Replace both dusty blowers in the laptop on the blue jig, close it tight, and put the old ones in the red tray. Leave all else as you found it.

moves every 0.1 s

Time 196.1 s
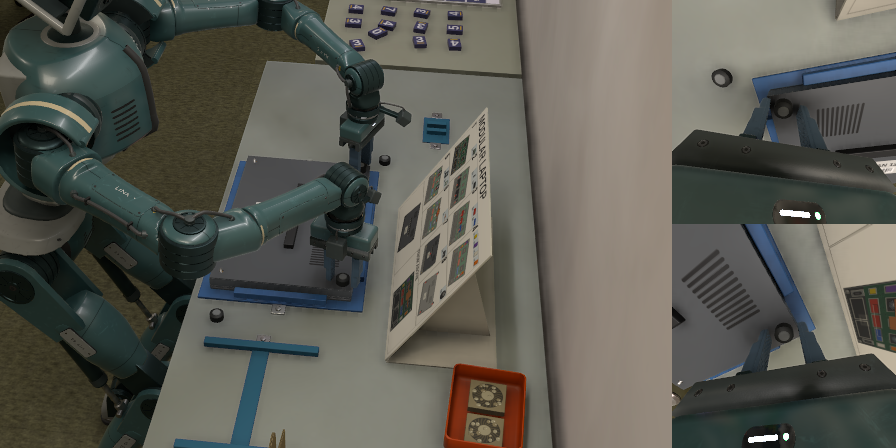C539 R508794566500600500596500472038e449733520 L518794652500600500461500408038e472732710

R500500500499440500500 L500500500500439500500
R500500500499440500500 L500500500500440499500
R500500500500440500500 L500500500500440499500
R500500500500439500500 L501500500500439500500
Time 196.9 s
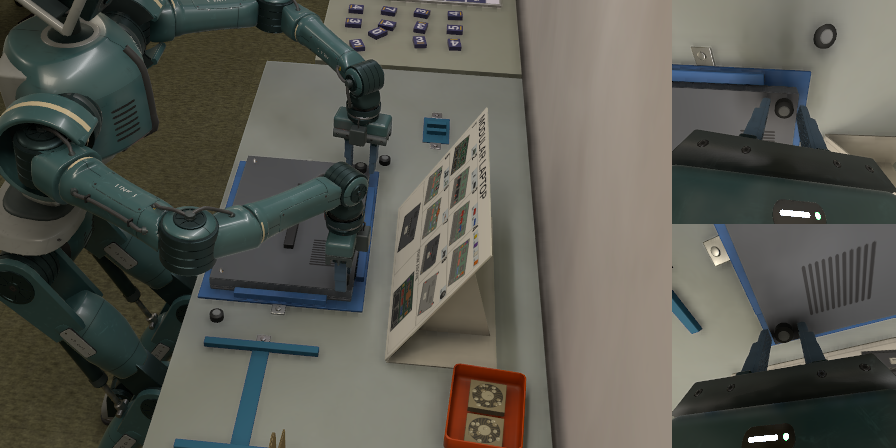C539 R508794566500600500507500600038e449731520 L518794652499600500598501483038e472733709

R500500500500439501500 L500500500500439499500
R500500500500439501500 L500500500500439499500
R500500500500440500500 L500500500500440500500
R500500500500439500500 L500500500500439500500
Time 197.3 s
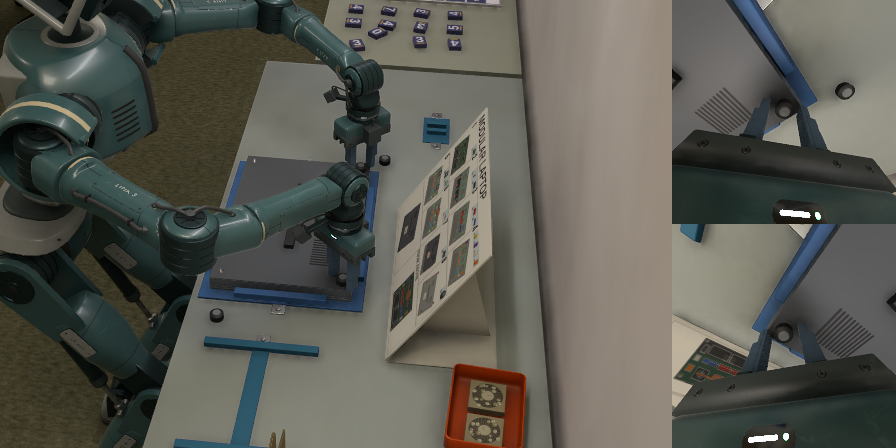C539 R508794566500600500426500567038e449731521 L518794652500600500575500566038e471734710

R500500500500439500500 L500500500500439500500
R500500500500440500500 L500500500500440500500
R500500500500439500500 L500500500500439500500e500499500
R500500500500440500500 L500500500500440500500
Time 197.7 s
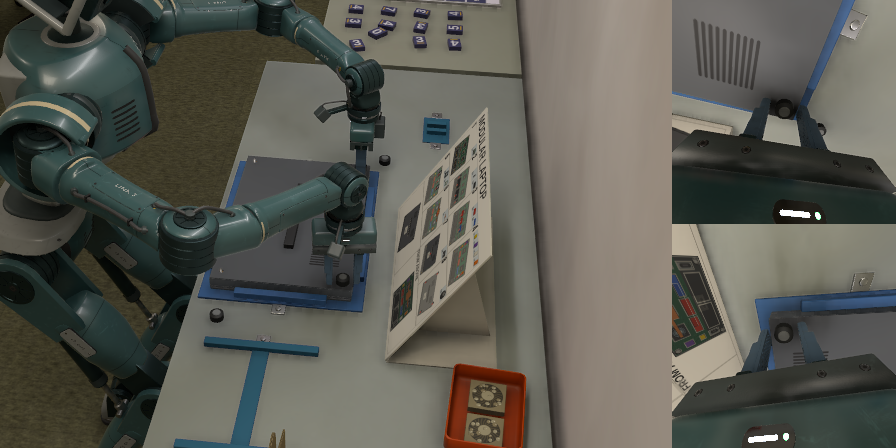C539 R508794566500600500401500483038e449731520 L518794652499600500494500600038e471735710

R500500500500444500482 L500500500500444499482
R500500500500463500500 L500500500500463500500
R500500500500489500500 L500500500500489500500
R500500500500521500500 L500500500500521500500
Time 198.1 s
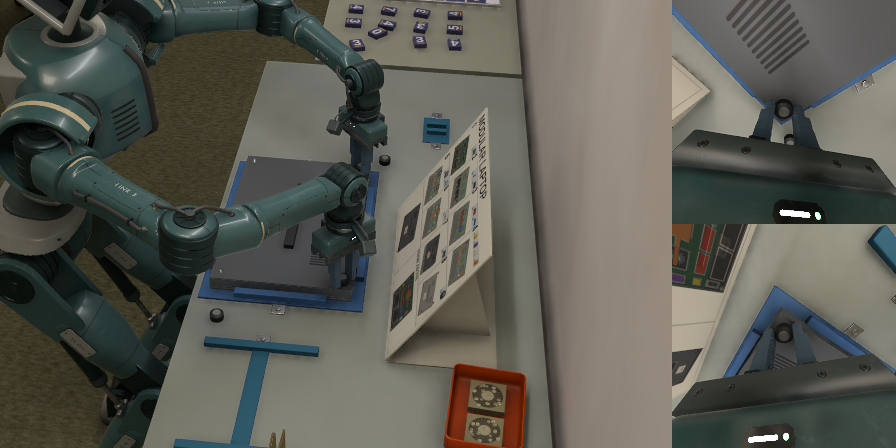C539 R508794566500600500424500435025e449731520 L518794652500600500444500583024e471735710

R500500500500547500500 L500500500500547500500
R500500500500559500500e500498500 L500500500500559500500
R501500500500562500500 L500500500500561500500
R501500500500563500500 L500500499500563500500
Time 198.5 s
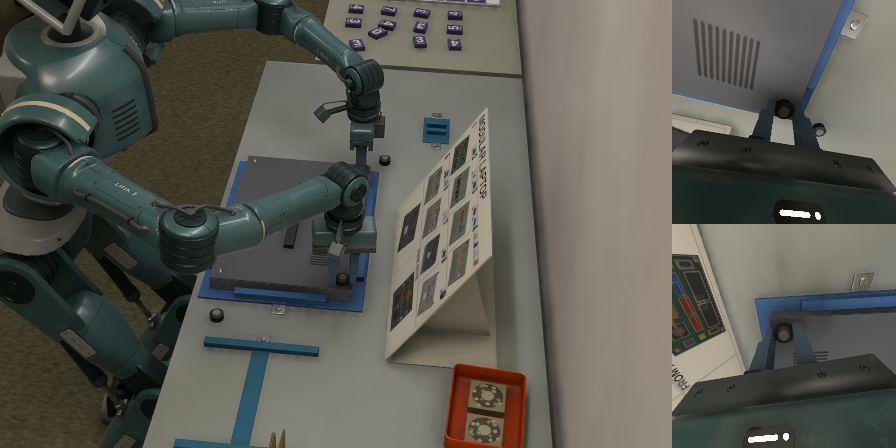C539 R508794566500600499400500505025e450731521 L518794652500600500516500599025e471734710

R500500500500563500500 L500500499500563500500
R500500500500564499500 L500500499500564500500
R500500499500564499500 L499500499500564500500
R500500499500564500500 L500500499500564500505
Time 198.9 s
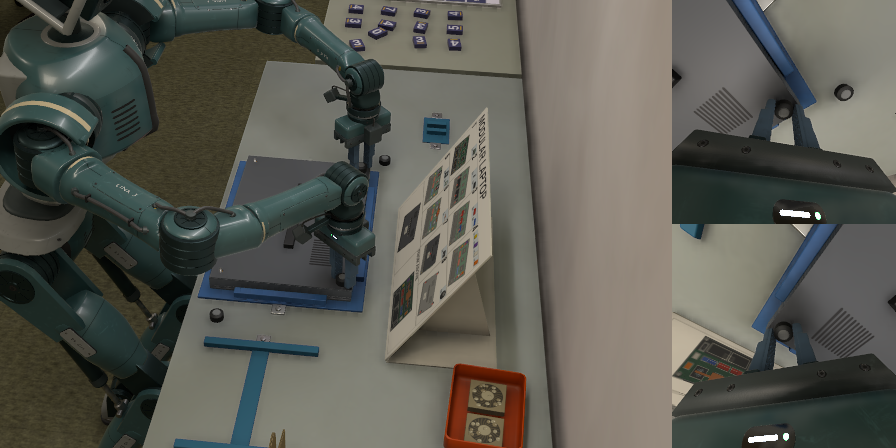C539 R509794566500600499441501581025e449732521 L519794652500600500587500550025e471734710

R499500500500564500500 L499500499500564500500
R500500500500563500500e500499500 L499500500500563500500
R499500500500563500500 L499501500500564501500
R499500500500564500500 L499501499500564501500
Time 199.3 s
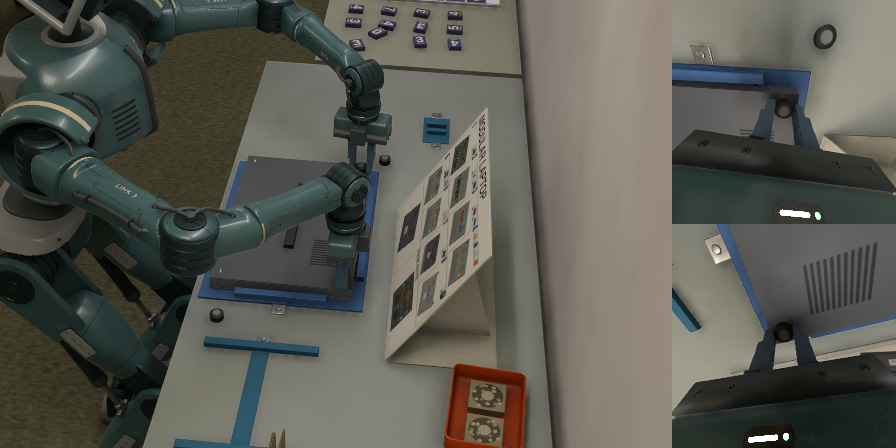C539 R508794566500600500527500596025e449732521 L519794652500600500593500462025e472733710

R500500501500564500500 L499500501500563500500
R500500500500564500500 L500500501500563500500
R500500500500563500500 L500500500500563500500e501496499
R500500500500563499500 L500500500500563500500
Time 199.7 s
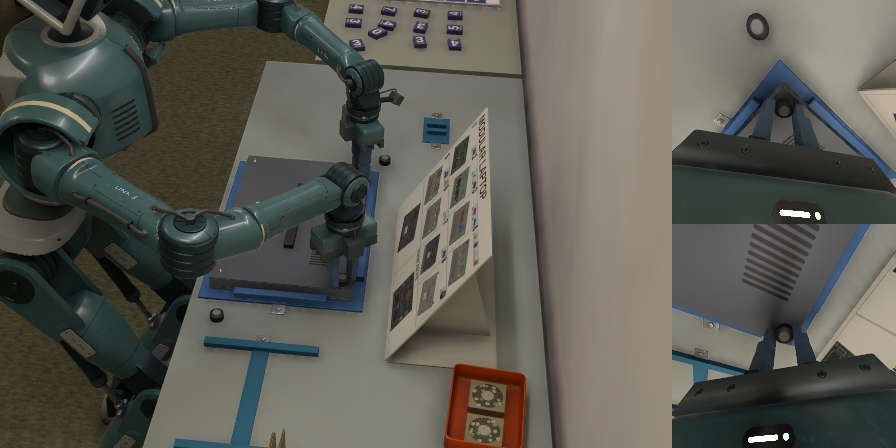C539 R508794566500600500592500539025e449733521 L518794652499600500529500404025e472732710

R501500499500565499500 L501500500500564500500
R501501500500563500500e501499501 L501500500500564500500
R500501500500559500500 L500500499500559500500
R501501501500539500500 L500500499500538500500
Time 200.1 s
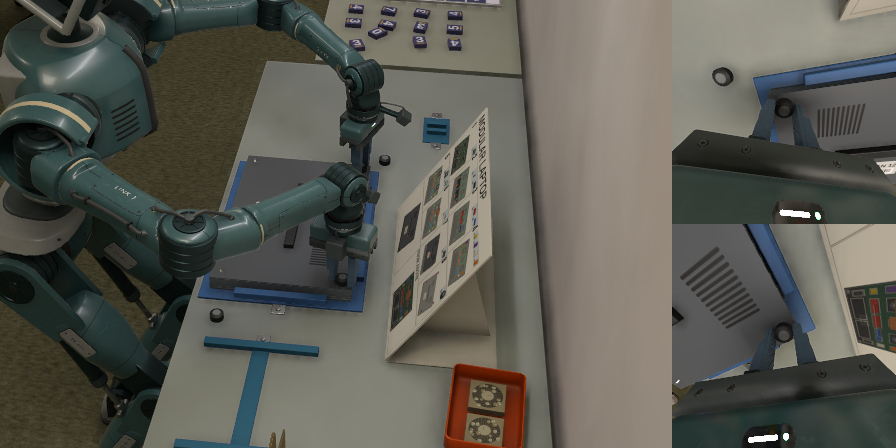C539 R508794566500600499589500454025e449733520 L518794652500600501444500417025e472732710

L500500498500516500500
hold
hold
R500500500500501500518 L500500499500501500518
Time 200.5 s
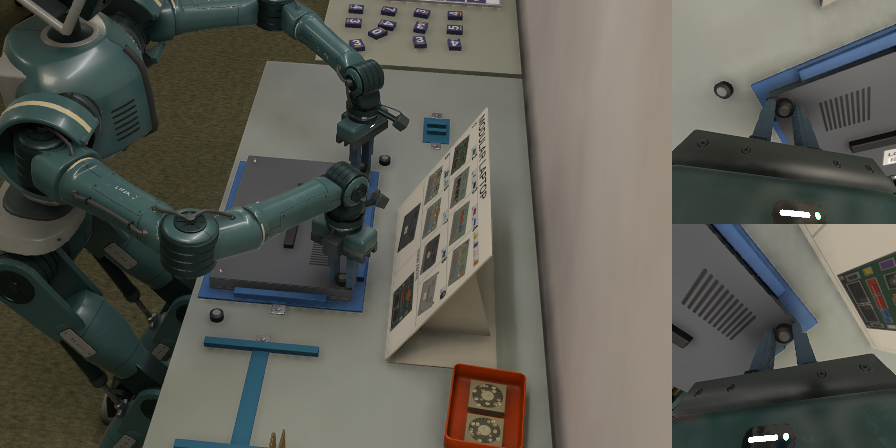C539 R508794566500600499582500443024e449733521 L518794652500600501435500424024e472732709

R500500500500500500500 L500500500500500500500
hold
R500498500 L500498501
R500492500 L500491501
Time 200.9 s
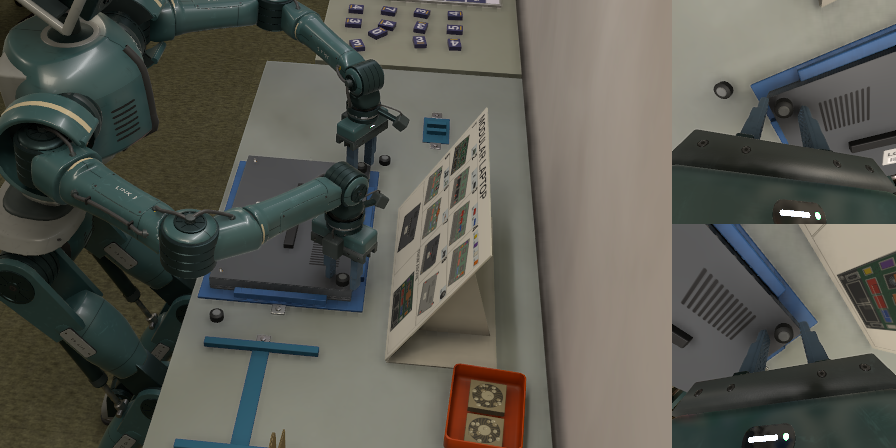C539 R508794566500600499582500443043e449733521 L518794652500600501434500424042e472732710

R498485500500496500500 L501484502500496500500
R489480498500479500500 L506480508500480500500
R478479495500461500500 L511481515500463500500
R468487492500452500500 L517488524500455500500
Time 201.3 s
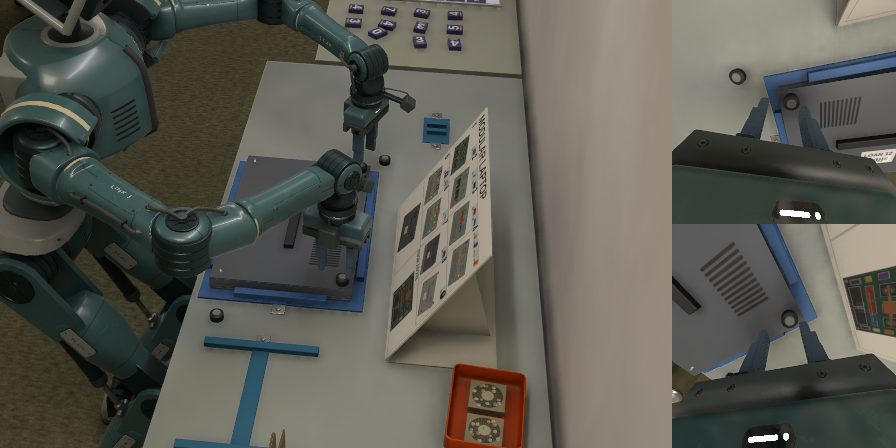C539 R504786565500600499595500470043e447729517 L521786655499600501458500409042e471728711

R461496490500450500500 L522497530500453500500
R458500489500450501500 L522504530500453499500
R457500490500450501500 L519511527500453499500e498502504
R457501490500451501500 L515520521500454499500e500505501
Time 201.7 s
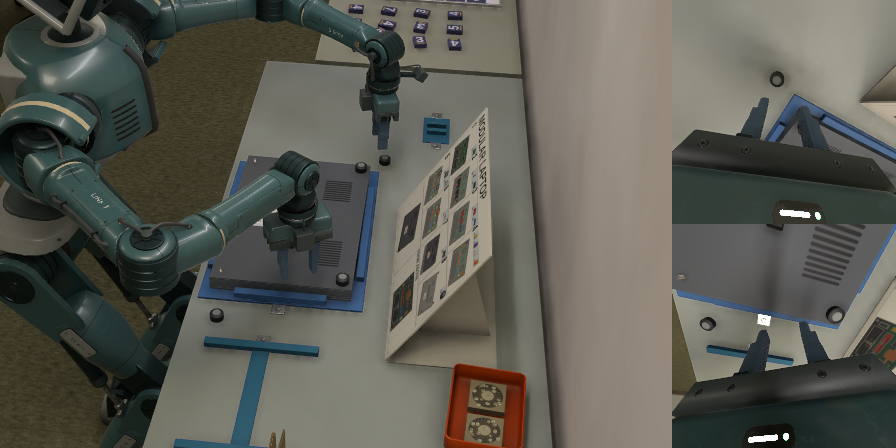C539 R486785560501600499591499542043e435728505 L529787668500600500527500404042e470729713

R458501490500451501500e470498479 L510527514500454500500
R458501489500450501500e469496481 L505523506500454500500e499512499
R458500490500450501500 L501515502500457499500e499510500
R457503490499451501500 L499509500500473500500e500505500
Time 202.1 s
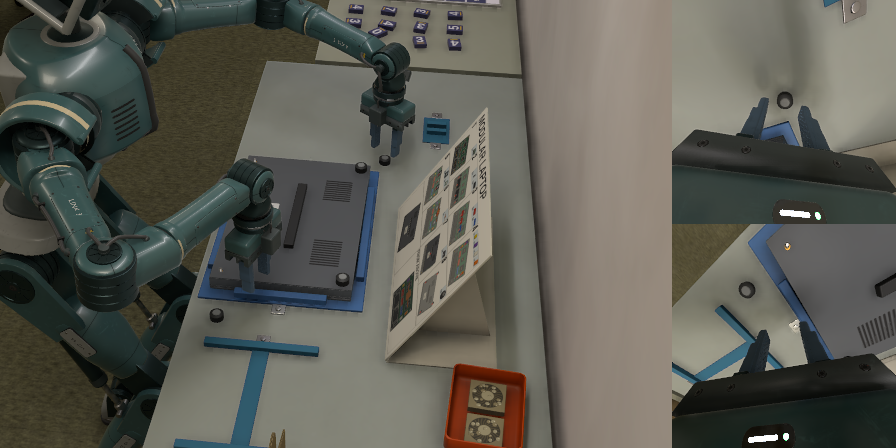C539 R468786556500600500538500593043e422727496 L532797672499600500581501442042e470733713

R460505490499451501500 L501501500500490499500
R466516491500450501500 L500500500
R476525493500450501500
R487526496500450501500
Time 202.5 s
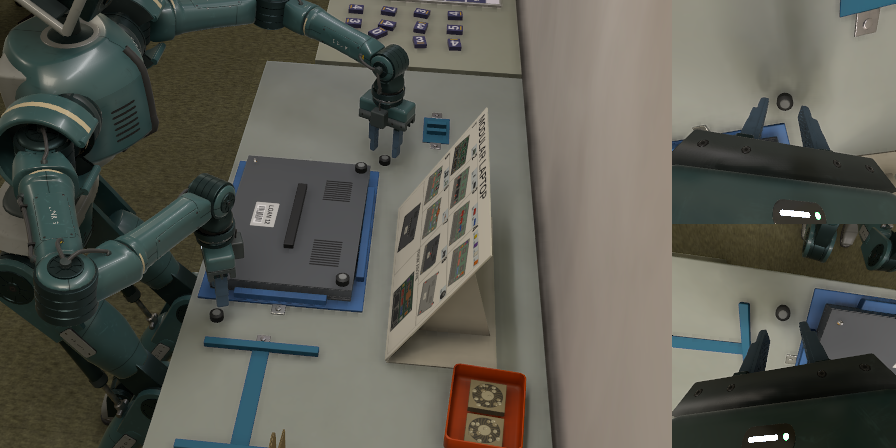C539 R453792552500600500466500594043e410730491 L532797672500600500586500449042e470733713

R495520499500454500500e498501500
R499510500500471500500e500500500
Re500501500
hold
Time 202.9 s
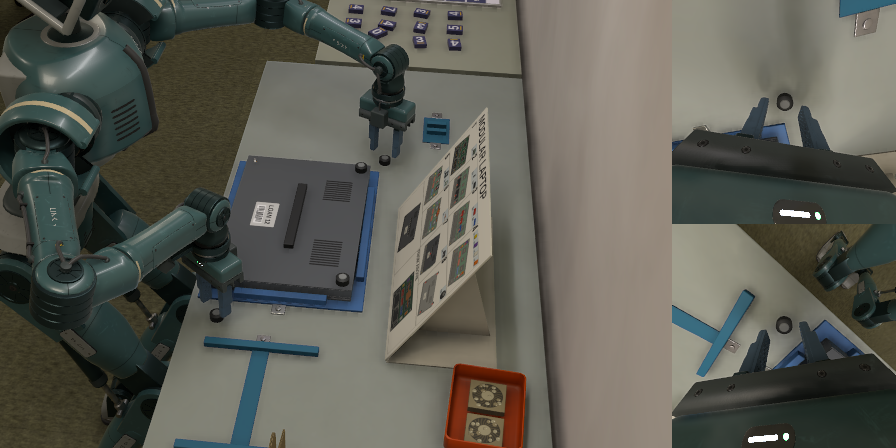C539 R452797552500600500429500570043e409731491 L532797672500600500586500449042e470732713

R500501500500500500500
R500501500
hold
L500501500
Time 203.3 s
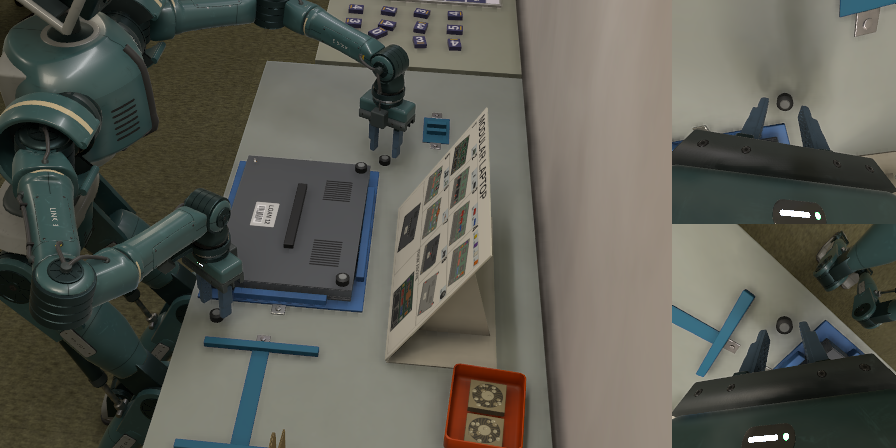C539 R452797552500600500429500570043e409731491 L532797672500600500586500449042e470732713

R500505500 L500505500
R500510500 L501510499
R499513500 L501513499
R500512500 L501513499
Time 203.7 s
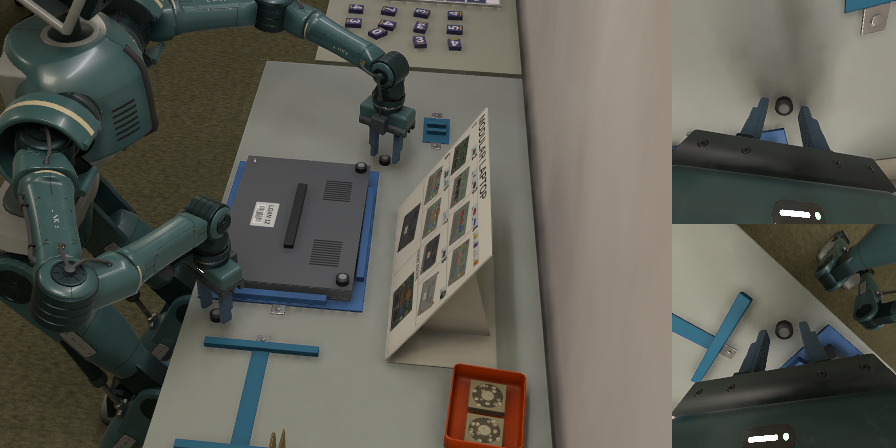C539 R452801552500600500429500570043e409732491 L532802672500600500586500449042e470734712

R500508500 L500508500
L500503500
hold
R500500500500500500479 L500500500500500501479
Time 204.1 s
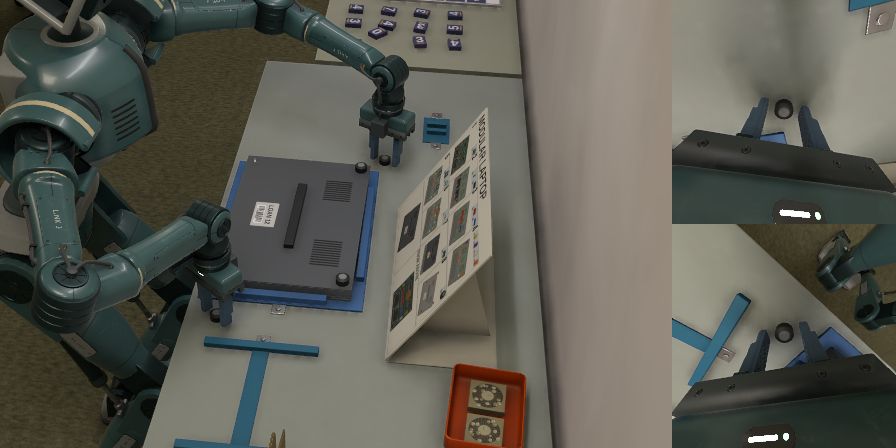C539 R452803552500600500429500570043e409733492 L532803672500600500586500449042e470735712

hold
R500501500
hold
hold
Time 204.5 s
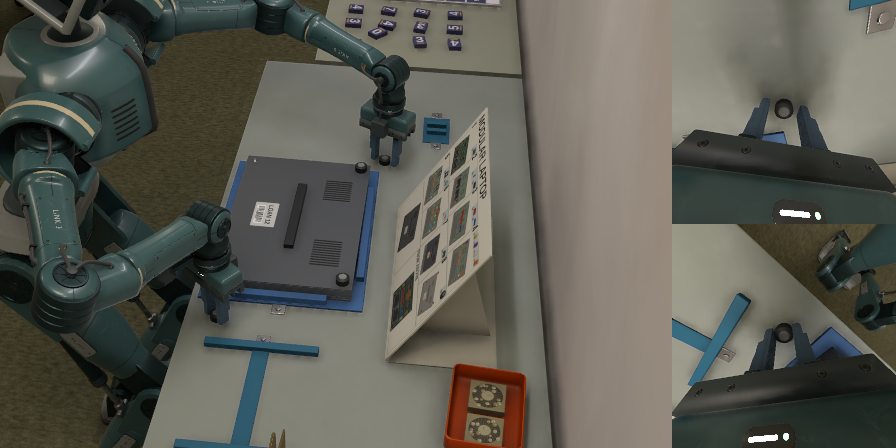C539 R452803552500600500429500570024e409733492 L532803672499600500586501449034e471735711

hold
hold
hold
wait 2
R500493500 L500492500
